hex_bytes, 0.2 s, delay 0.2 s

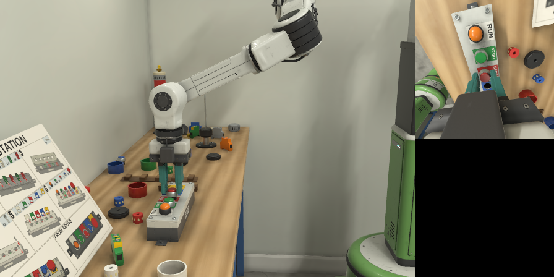R -100 376 1046, 0 100 0, -99 0 12, 27. Base. Camera 459, -1 23 97, 100 3 0

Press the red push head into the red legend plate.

81E7FD800800800800FFF800800800
